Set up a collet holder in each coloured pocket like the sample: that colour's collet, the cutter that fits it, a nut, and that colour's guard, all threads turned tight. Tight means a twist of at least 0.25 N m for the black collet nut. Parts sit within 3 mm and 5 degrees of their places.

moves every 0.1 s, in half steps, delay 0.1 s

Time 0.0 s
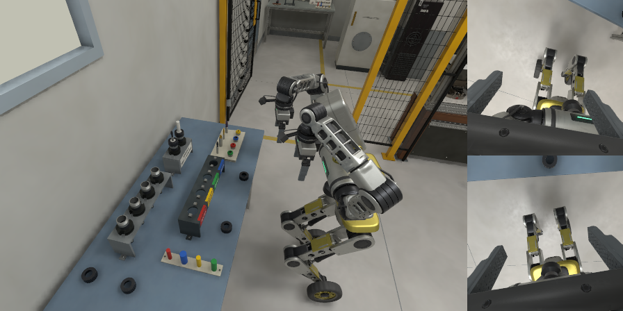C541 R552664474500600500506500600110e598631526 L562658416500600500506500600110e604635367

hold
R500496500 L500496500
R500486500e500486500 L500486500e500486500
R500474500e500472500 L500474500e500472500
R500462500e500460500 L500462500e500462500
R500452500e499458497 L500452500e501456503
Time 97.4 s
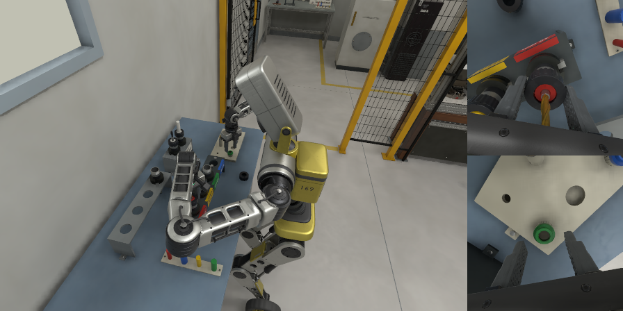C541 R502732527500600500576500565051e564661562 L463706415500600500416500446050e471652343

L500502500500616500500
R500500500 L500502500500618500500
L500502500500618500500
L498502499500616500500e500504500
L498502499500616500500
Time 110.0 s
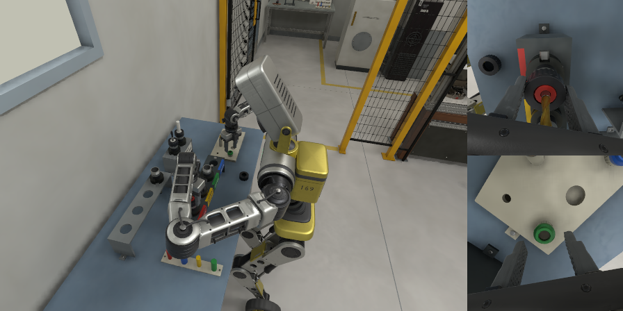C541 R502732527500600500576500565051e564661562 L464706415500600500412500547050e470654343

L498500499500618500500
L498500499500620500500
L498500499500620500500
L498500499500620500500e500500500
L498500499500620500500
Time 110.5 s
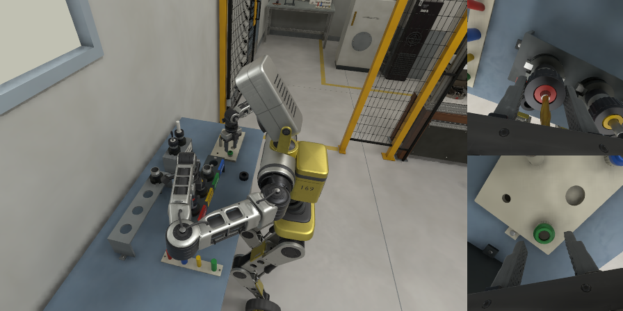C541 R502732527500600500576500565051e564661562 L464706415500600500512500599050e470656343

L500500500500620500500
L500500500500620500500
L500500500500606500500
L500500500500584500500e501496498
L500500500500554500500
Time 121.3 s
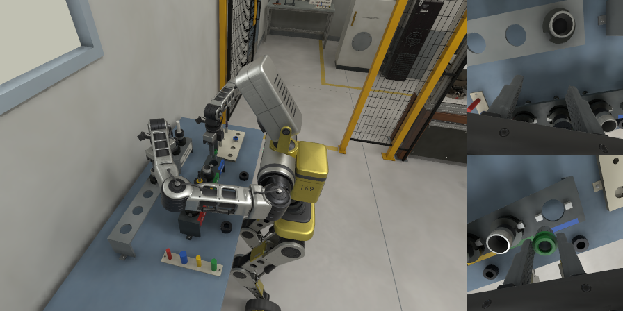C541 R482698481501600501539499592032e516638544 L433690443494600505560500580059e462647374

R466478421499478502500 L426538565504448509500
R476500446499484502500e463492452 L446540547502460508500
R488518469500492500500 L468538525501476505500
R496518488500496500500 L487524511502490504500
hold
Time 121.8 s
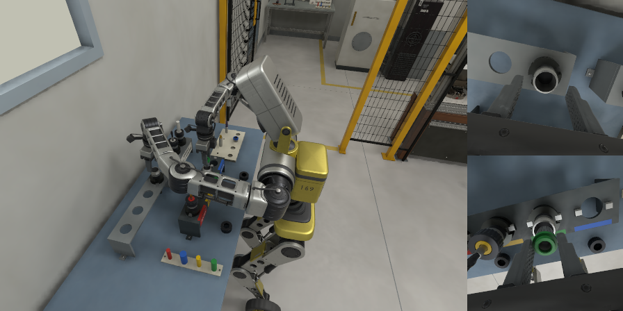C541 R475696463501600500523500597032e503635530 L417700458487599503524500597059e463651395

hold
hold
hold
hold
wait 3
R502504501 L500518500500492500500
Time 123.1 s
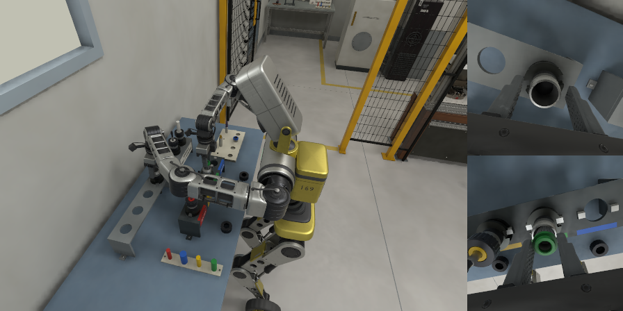C541 R475701463500600500523500597032e502637530 L417710458486599502510500600059e462656395

R500520500 L500512500
R500514500
R500508500
R500504500
L500500500
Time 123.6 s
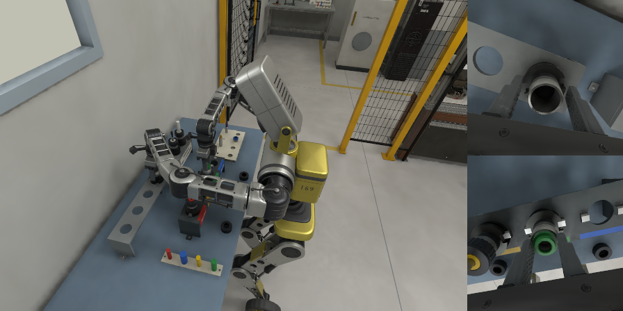C541 R475705463500600500523500597032e501639530 L417713458486599502509500600059e462658395

hold
hold
R500502500500500500513 L500500500500500500470
hold
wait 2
R500490500 L500488500
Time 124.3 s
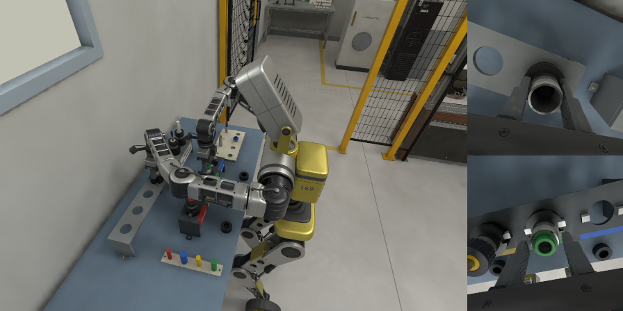C541 R475705463500600500523500597045e501640530 L417713458486599502509500600039e462658396

R500472500 L500468500
R503458511500502500500 L500434500
R509454528499504502500 L500400500
R512464554499510502500e543484542 L505382503
R514484578500516500500e555496556 L507386504
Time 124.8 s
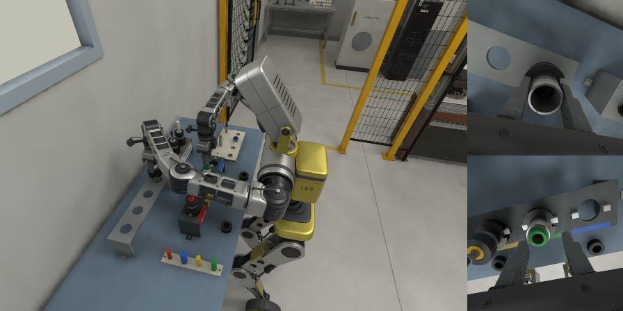C541 R476697467500600499525501597045e504637533 L417700457487599501509500600040e463653396

R518502595501524498500e563514566 L523406512499504502500
R519514597501530498500e569522567 L552432526499508502500
R519516597500536500489e573522560 L581454539500514500500
R519516597502538501500e576524555 L595472543502520501500
R519516597502538501500e577526546 L599482545502522501500
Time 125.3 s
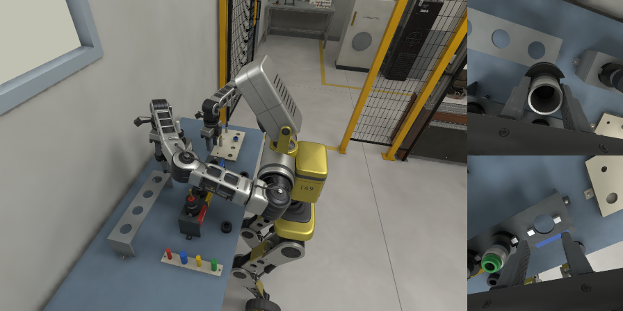C541 R480698492500600499550501587034e521640549 L429682464486599502517500599040e465642398

R520516596501538498500 L601486546500522500500
R519516597500538500500 L599486548498524499500
R519516597500538500500 L599486548500524500500e513484524
R519516597503538499500 L601486546500522500500e516484528
R517516596503538499500 L601486546500522500500e519486535
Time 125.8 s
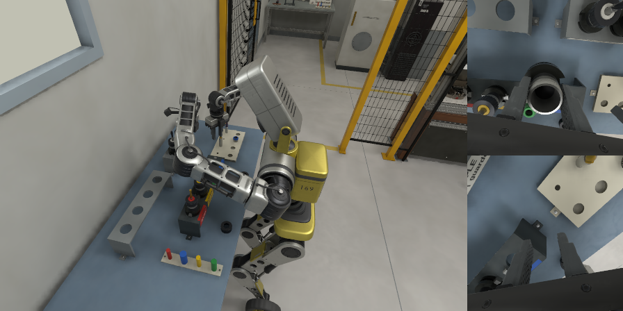C541 R485703518500600499577501564034e542648560 L455680476487599505538500593040e467639402

R517516596500538500500 L598488547500522500500e522488541
R517516596500538500500 L594494545500522500500e523492544
R519516597503538499500 L576502536500518500500e519498535
R520516596503538499500 L549514523501512498500e510506522
R517514596502538501500 L523514509e502508508
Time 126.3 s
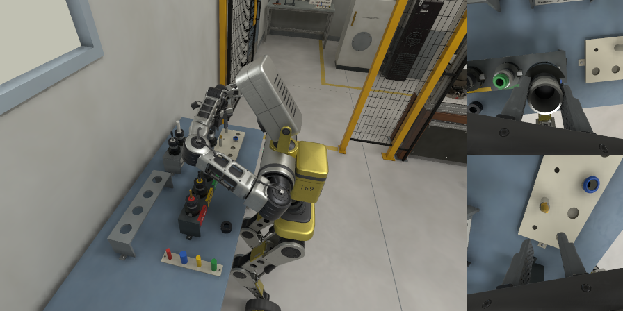C541 R490707544500600500594500534034e558655562 L479680488488599507554500584040e473637413

R517514596500538500500 L509504501500502500500e501502503
R517516596500538500500 Le502496501
R518516595500536500500
R517518592502532501500
R516522586503526499500
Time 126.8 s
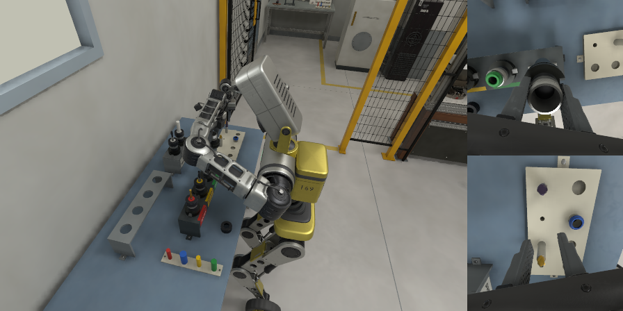C541 R494711568500600499600500503034e566659562 L480683488488599508555500583040e473639414

R513528568503518499500
R506530541502512501500
R503522518
R501510505
hold
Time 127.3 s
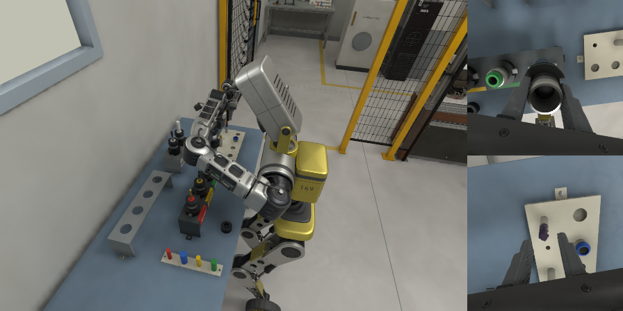C541 R496718583500600500599500487034e565660562 L480683488488599508555500583040e473639414

hold
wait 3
R501496498 L500492500
hold
hold
hold
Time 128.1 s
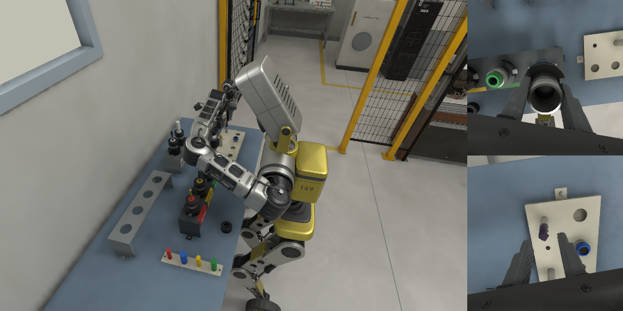C541 R496718583500600500599500487034e566660562 L480683488488599508555500583040e473639414

R498524499 L503500499
R497548498 L504510498
R498564499 L501532498
R500564500 L501548498
R501552498 L501562498
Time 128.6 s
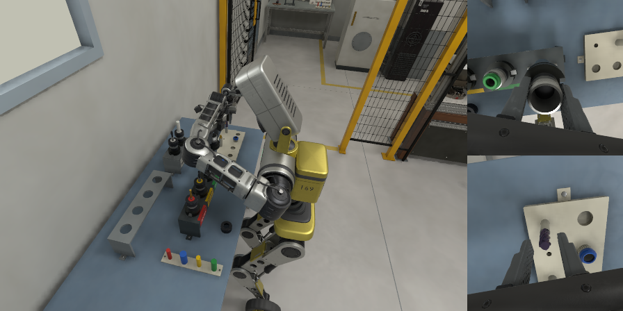C541 R496727583500600500599500487034e564660562 L480687488488599508555500583040e472641414

R501536498 L501562498
R501518498 L501558498
L501548498
L503534499
L503520499
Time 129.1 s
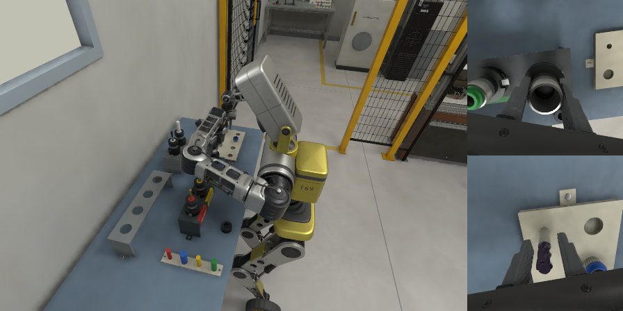C541 R496735583500600500599500487034e563661562 L480703488488599508555500583040e470649414

L503508499
L501500498
L501496498
hold
hold
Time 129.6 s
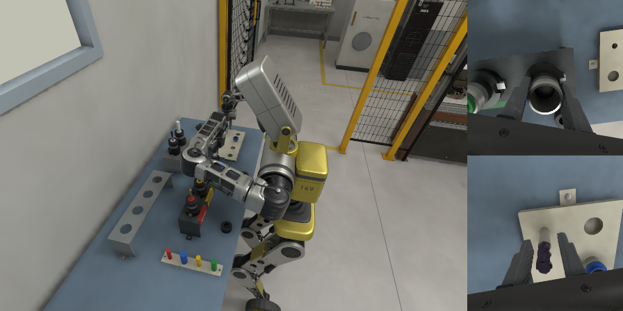C541 R496735583500600500599500487034e563661562 L480709488488599508555500583040e470652414

hold
hold
hold
L503490499
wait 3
L500494500
L498496499
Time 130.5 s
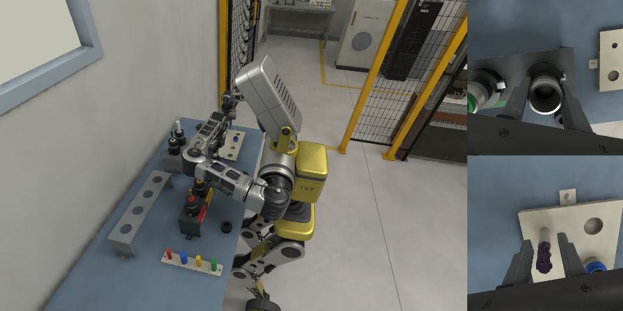C541 R496735583500600500599500487034e563661562 L481709488488599508555500583040e470651414

L499500497
L501500498
hold
hold
hold
L501498498
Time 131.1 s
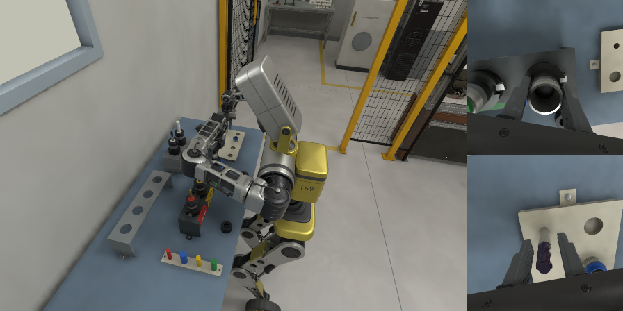C541 R496735583500600500599500487034e563661562 L480710488488599508555500583040e469652414

L501502498
L501504498
L500502500
hold
R502500501500500500473 L502502501500500500513
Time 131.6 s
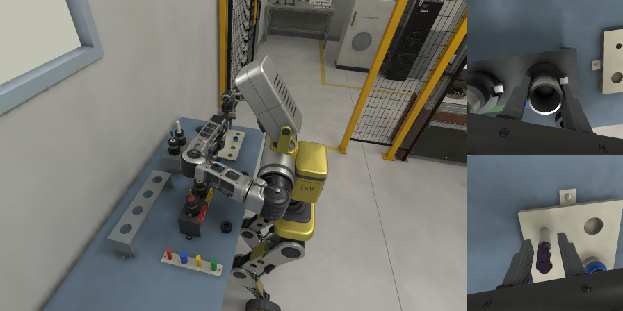C541 R496735583500600500599500487034e563661562 L480713488488599508555500583040e469653414

hold
R500500500
hold
R500496500 L499498497
R500480500 L501480498
R499460497 L501460498500500500522
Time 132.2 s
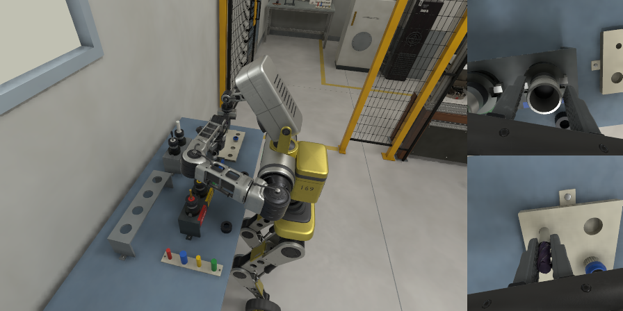C541 R496735583500600500599500487016e563661562 L480713488488599508555500583053e469653414

R497440477500498500500 L501442494500498500500
R493428456500494500500 L504436481500492500500
R488430434500486500500 L510448452501478503500
R485440421498478499500 L516470423501462505500
R485448412498472499500 L519488406501444505500
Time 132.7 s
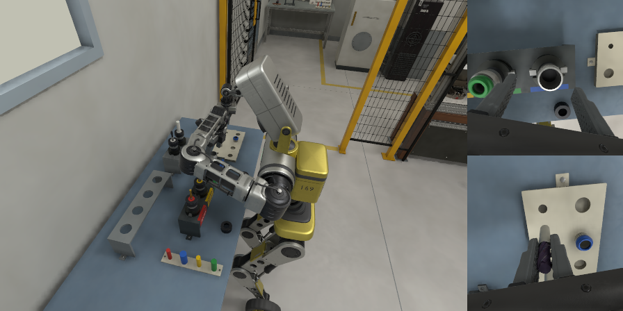C541 R495720574500600500600501492016e566660562 L482699483487599507549500587075e469646410

R485454409500468500500 L521500398501430505500
R483458408500464500500e478482498 L522510394500422507500
R484460406498462499500e471476499 L521516396499418509500
R485464405498462499500 L519528402498418508500
R483470404500462500500 L520542409496418507500e498494473
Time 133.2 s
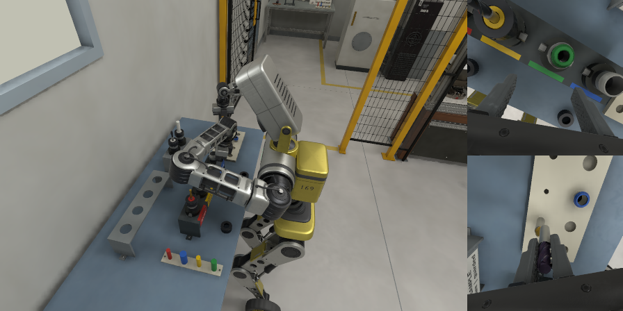C541 R490708550500600500597500523016e561656562 L487699457478598498488499599075e465640395

R483472404500462500500 L520554412496418507500
R483470404500462500500 L522560413493420508500
R484470402498462499500 L522562413494420506500
R484472402498462499500 L522562413492418505500
R481472403497462501500e433462479 L524562414492418505500
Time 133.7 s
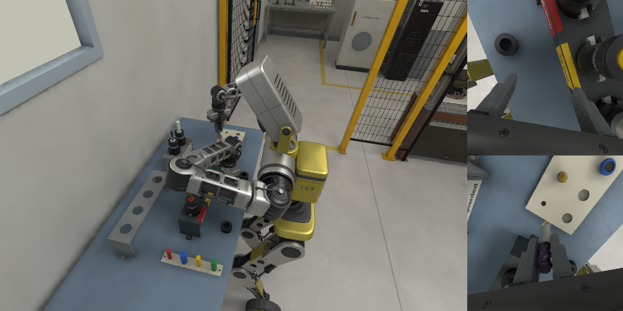C541 R486700524500600500583500555016e548650561 L492713433481596478424500565075e463642388

R481470403499462502500e430460472 L524562417491420504500
R483470404500462500500e429460467 L525564424492428502500
R484474402500462500500e427462459 L521562433493440500500
R481474403500462500500e427464454 L514552457496458500500
R483474404499462502500e429468448 L509540477497476501500
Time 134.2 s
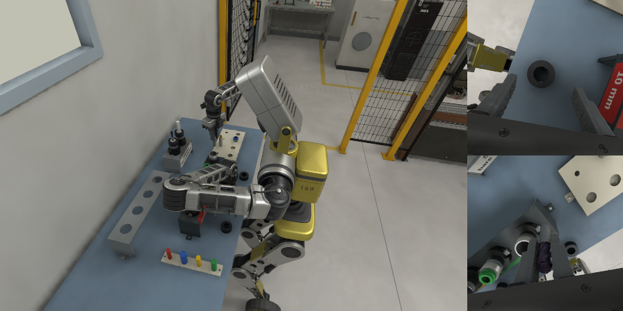C541 R482693501500600500562499579016e529639553 L498729414497593464400500508075e461653377

R484476402498464499500e430470442 L503522490500490500500
R484480402498466499500e433474437
R482484405500470500500e438478432 L500500500500500500500
R486492415499478502500e448484436
R490504438497486501500
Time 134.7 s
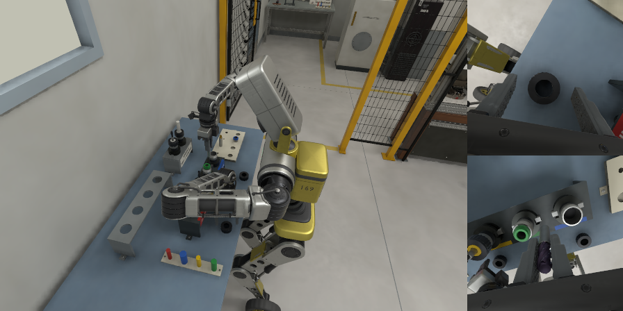C541 R477687472500600500530499595016e510632536 L499736409503593463400500492075e461657374

R494516464497492501500
R497514486500496500500
hold
R500498500
hold
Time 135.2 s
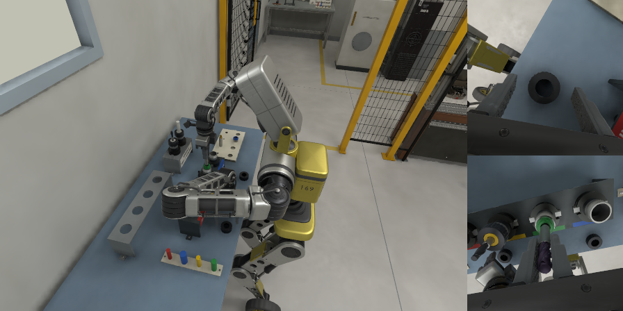C541 R475689463500600500523500597016e504632529 L499736409503593463400500492075e461657374

hold
hold
R500500500
R501500503
hold
R500500500
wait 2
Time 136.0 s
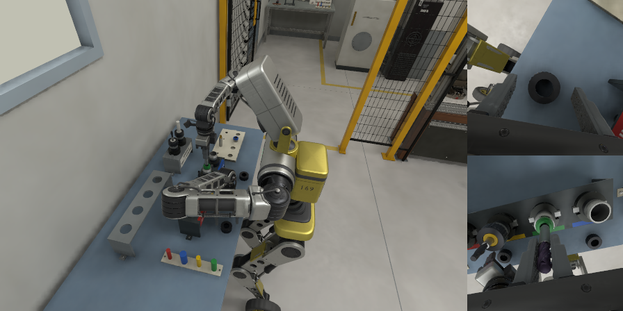C541 R475689463500600500523500597016e504632529 L499736409503593463400500492075e461657374

R500504500 L499522502
R502508501 L496544502
R500514500 L497546501
R500516500 L500534500
R500524500 L502518501
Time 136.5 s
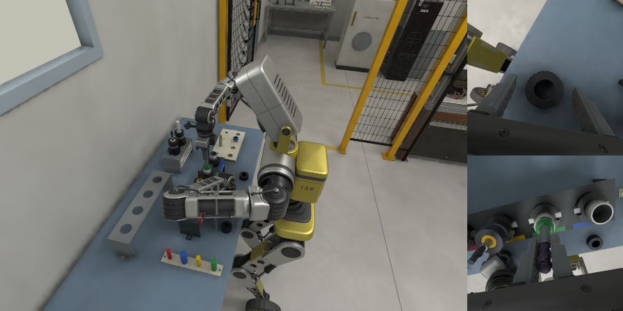C541 R475691463500600500523500597016e504632530 L499743410503593462400500492075e461661376

R500530500
R500532500
R500530500
R500524500499500502500
R500516500
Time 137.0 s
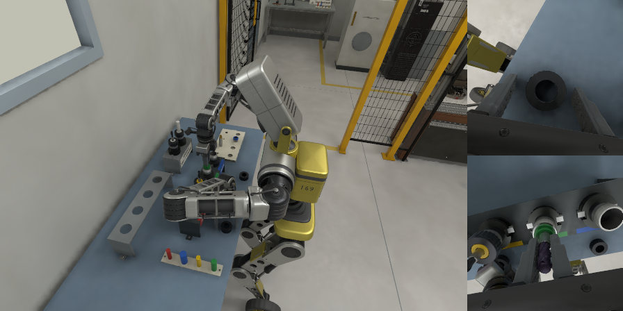C541 R475699463500600500523500597016e502636530 L499745410503593463400500492075e461663376

R500508500
R500506500
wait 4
L497502501
hold
hold
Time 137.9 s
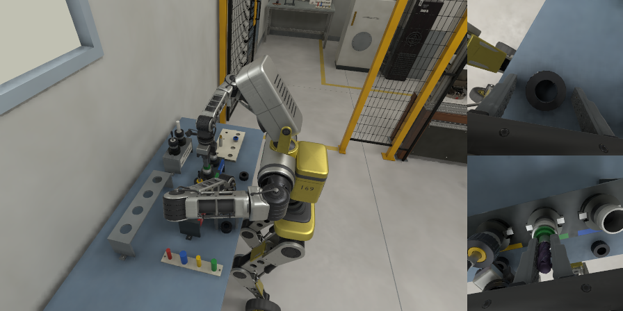C541 R475701463500600500523500597016e502637530 L499745410503593463400500492075e461663376

hold
R500504500500500500513 L500500500500500500464
hold
hold
hold
R500488500 L500486500500498500500
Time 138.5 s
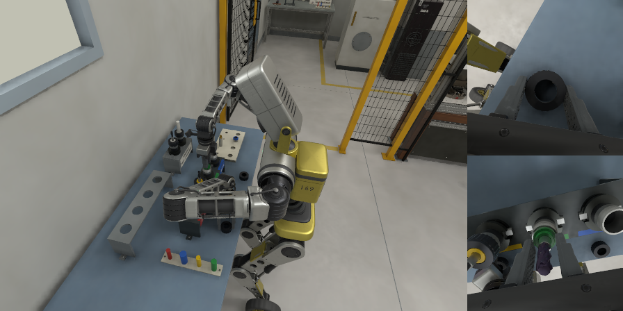C541 R475701463500600500523500597029e502638530 L499745410503593463400500492049e461663376

R500466500e508478498 L500462500500496500500
R500440500500500500523 L502432501500486500500
R502418501 L503408502500470500500
R504422512500502500500 L501394505500452500500e512434461
R510448529500506500500 L501392510498434499500e516434454
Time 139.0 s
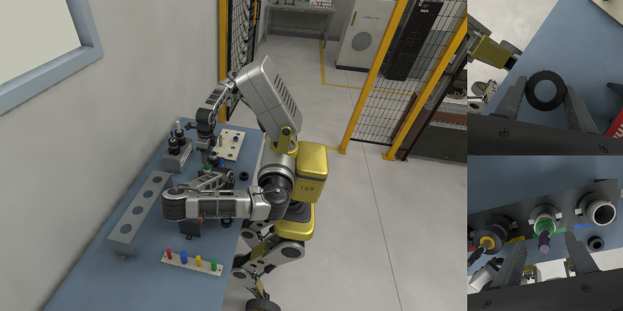C541 R475692463500600500523500597052e504632530 L499735410506593463401500484049e461655372

R519486554501512498500 L499394521498424499500
R526520576501520498500 L494396529498418499500
R532540591500526500500 L488402544500416500500
R534546595500528500500e573532572 L477412561500418500500
R534546595500530500500 L471424576500418500500
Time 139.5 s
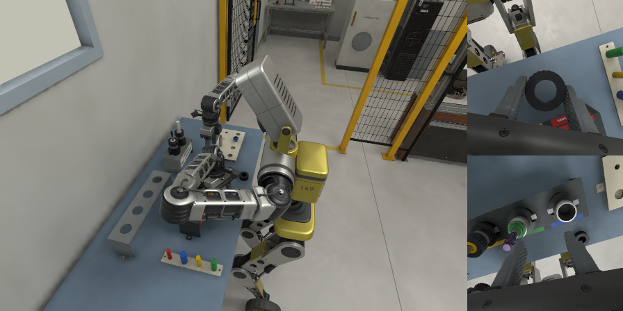C541 R481688479500600500536500593052e516634543 L498704416529593477437500422049e466640360

R533546597500532500500 L463436585500418500500
R535546598501532498500 L459446592500418500500e507464527
R535546598501532498500 L457450595500418500500e508462533
R534546595500532500500 L455452594500416500500e509464536
R534546595500532500500 L452454595500416500500e512464538
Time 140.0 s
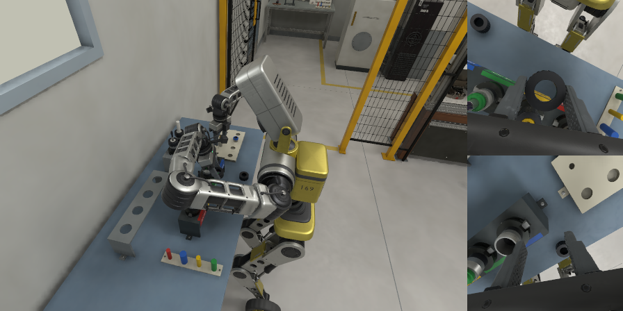C541 R490700505500600499562501579052e539645558 L488687439537593502508500400049e468630366

R534546595503532499500 L453464593502422501500
R535546598503532499500 L456482585502432501500
R533546597501532498500 L465504566500446500500
R534546595500530500500 L479524539500466500500
R534546595500530500500 L490526517502482501500
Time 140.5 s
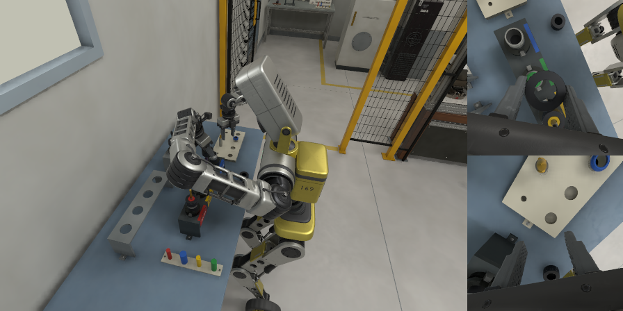C541 R499712530500600499582500557052e564659562 L477680462528593525567499426049e471623377

R534546595502532501500 L498516503
R532546594503530499500
R531548588501524498500
R523548570500516500500e527512490
R515544544502510501500e515510495
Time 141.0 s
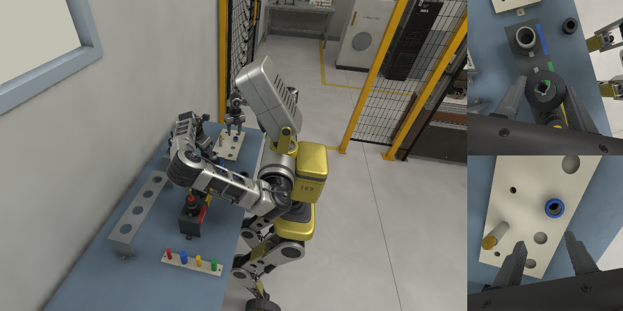C541 R508725555500600499594500534052e580664559 L476684464526593528573500432049e470624378

R507530520502506501500e504506498
R503514507
hold
hold
hold
hold
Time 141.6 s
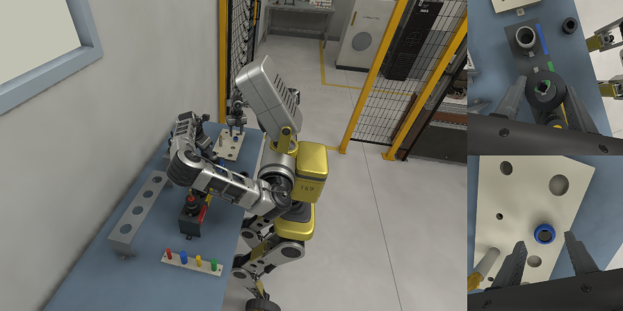C541 R510732561500600500596500529052e582666559 L476684464526593528573500432049e470624378

L498502499
L497508501
L497520501
L500534500
L501546498
L500550500
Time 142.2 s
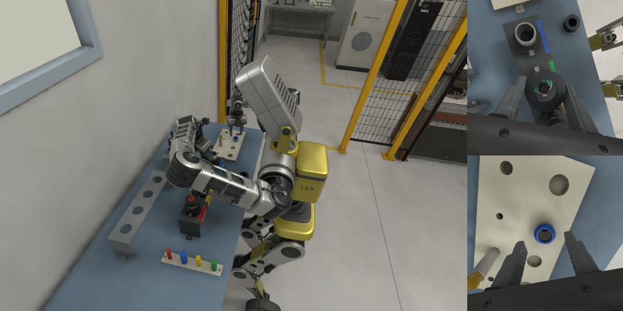C541 R510732561500600500596500529052e582666559 L475689464526593528573500432049e469625378

L500550500
L500544500
L501536498
L501528498
L500522500
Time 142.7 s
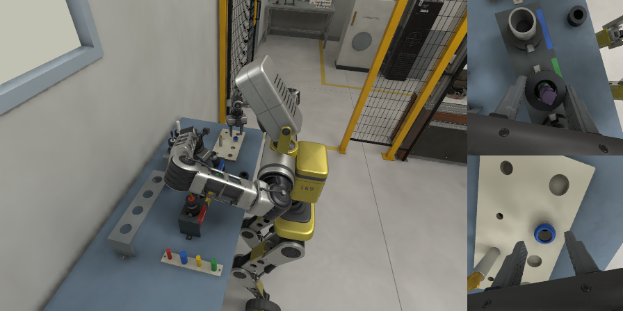C541 R510732561500600500596500529052e582666559 L475701464526593528573500432049e467630379

L500516500
L500512500
L500510500
hold
hold
